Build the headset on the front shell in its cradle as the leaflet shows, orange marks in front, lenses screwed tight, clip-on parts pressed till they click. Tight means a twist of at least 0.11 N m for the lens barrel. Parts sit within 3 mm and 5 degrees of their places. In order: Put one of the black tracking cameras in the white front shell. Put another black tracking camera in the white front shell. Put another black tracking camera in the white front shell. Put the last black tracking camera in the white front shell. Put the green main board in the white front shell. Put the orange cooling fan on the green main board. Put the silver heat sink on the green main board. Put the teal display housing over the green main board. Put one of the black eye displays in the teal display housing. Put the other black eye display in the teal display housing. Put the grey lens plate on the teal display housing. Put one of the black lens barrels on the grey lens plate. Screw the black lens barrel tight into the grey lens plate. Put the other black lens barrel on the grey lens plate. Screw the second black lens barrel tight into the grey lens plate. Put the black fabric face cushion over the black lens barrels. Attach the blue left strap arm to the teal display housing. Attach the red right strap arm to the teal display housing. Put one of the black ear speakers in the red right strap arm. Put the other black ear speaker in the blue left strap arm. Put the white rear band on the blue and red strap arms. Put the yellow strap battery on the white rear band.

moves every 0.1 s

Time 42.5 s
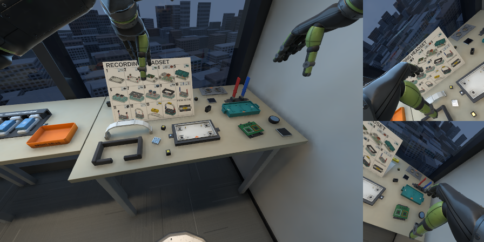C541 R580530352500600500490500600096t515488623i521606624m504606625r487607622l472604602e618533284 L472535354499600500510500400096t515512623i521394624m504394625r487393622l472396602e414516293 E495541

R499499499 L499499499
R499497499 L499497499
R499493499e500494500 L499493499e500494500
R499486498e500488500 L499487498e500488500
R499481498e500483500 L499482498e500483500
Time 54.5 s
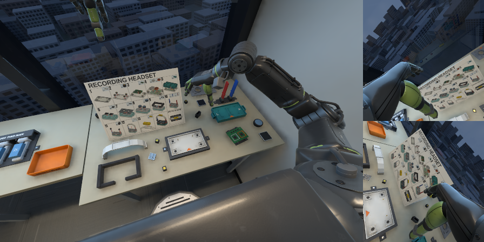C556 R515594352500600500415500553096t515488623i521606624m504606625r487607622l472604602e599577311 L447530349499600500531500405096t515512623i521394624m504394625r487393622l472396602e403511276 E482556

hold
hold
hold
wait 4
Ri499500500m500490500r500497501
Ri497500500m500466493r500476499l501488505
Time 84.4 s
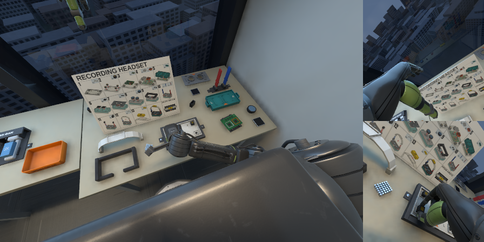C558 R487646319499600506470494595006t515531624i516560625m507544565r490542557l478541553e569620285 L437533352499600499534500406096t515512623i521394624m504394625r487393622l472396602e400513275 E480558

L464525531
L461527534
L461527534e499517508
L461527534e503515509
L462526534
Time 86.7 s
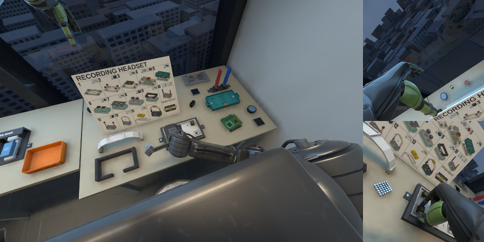C558 R487646318499600505470495595006t515531624i516560625m507544565r490542557l478541553e569620285 L402559381498600499527500404089t515506624i521402626m504401625r488400622l472401605e405530285 E480558

R500499499500500500500t500502500i500498500 L501511466500521500500t500487501i500513500m500512500r500511500l500507503
Rt500499500i500501500 L502514458500526500500t500488500i500511500m500512500r500512500l501508503e455516462
R500499499t500497500i500503500 L502516454500529500500t500488500i500512500m500512500r500512500l501519503e460517462
R500497499500499500500t500494500i500505500 L503516454500529499500t500489500i500512500m500512500r500512500l500519502e467519463
R501487500497496499500t500493500i499507499m500499503r500499504l500500502e498497512 L503517455499529499500t500489500i500512500m500512500r500512500l500514500
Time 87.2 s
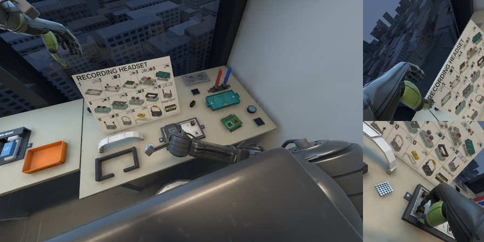C558 R487645318500600504468496595011t515528624i516564626m507544565r490542557l478541553e570620285 L404568359498600501478500402053t515488625i521420625m504419625r488419622l472423609e383539266 E480558

R501475502495491498500t500493500i499505499m500498504e498493520 L503516456499529500500t500490500i500512500m500512500r500512500l500505500
R501460506497481499500t500499500i499502500m500500507l501498505e502486529 L503515459499528500500t500491500i500505500m500505500r500505500l500503500
R502450510499473500500r500500502e508478536 L503513464499525499500t500498500i500504500m500505500r500505500l500502500
R504449519499469500500t500502500i500499500r500500502l501499504 L503509473499519499500t500497500i500502500
R505452528499468500500m499500502r500500502l500500502 L503506481500512500500t500497499i500503499m500502499
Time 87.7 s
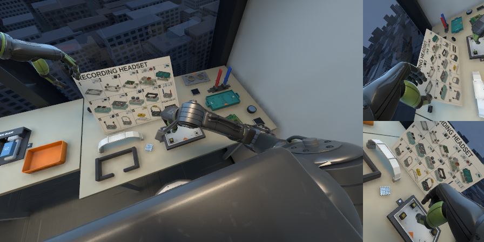C558 R488622325501600501431500573015t515525624i515568625m507544572r490541563l479539558e572611302 L404575340499600500439499421033t515479625i521430625m504430625r488429622l472428609e375547253 E480558

R506457535500468500500m499500502r500500502 L503503489500507500500t501483496i500509498m500504498
R507461539500469500500r500500502l500500501 L501501495t500495499i500503500m500502500
R507466539499471500500 L501500498499501500500t501488497i500506499m500504499
R506472536499474501500m500500501 L501499499t499507502i500495501m500498501
R504479527499480501500r500499501 Lm500498501
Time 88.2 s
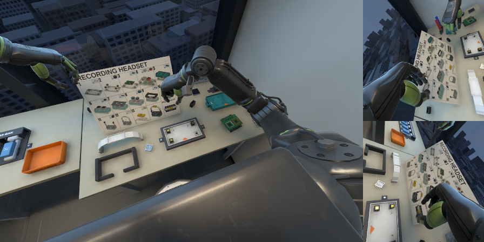C558 R491604345501600501404501527015t515526624i515568625m506543574r490541565l478539560e577593318 L405576338498600500435499424022t515470623i521434625m504432625r488430622l472428609e374548251 E480558

R503485517500486501500
R502492508500492500500
R502497503
R501499500
hold
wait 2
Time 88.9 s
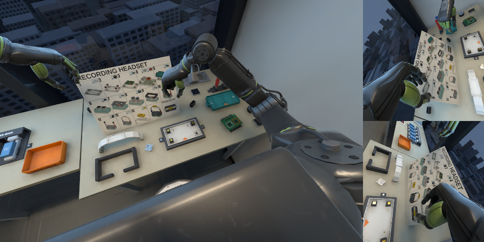C558 R492601349501600500402501518015t515526624i515568625m506543574r490540566l478539560e575589321 L405576338499600500435499424029t515475624i521431625m504431625r488430622l472428609e374548251 E480558

B505501494
B514501483
B524502470
B532503459
B539503449
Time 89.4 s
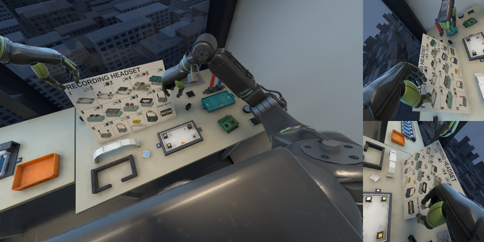C558 R491601350501600501402501518015t515526624i515568625m506543574r490540566l478539560e575589322 L404576339498600500435499424029t515475624i521431625m504431625r488430622l472428609e374548252 E480558

B545503442
B550503437
B551503434
B551502434
B550502436
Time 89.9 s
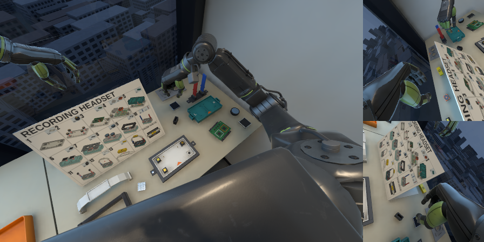C558 R492601349501600500402501518015t515526624i515568625m506543574r490540566l478539560e576589321 L405577338499600500435499424029t515475624i521431625m504431625r488430622l472428609e375548251 E480558

B546503441
B540503448
B534502457
B526502467
B516502478
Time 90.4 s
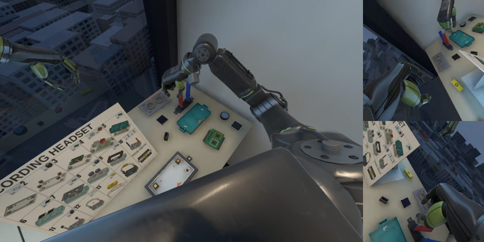C558 R492601348501600500402501518015t515526624i515568625m506543574r490540566l478539560e576589319 L405576337499600500435499424029t515475624i521431625m504431625r488430622l472428609e375547249 E480558

B507501490
hold
hold
hold
hold
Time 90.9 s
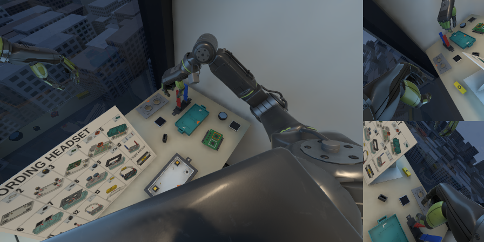C558 R492600349501600501402501518015t515526624i515568625m506543574r490540566l478539560e575589321 L405576338498600500435499424029t515475624i521431625m504431625r488430622l472428609e374548251 E480558

hold
hold
hold
hold
hold
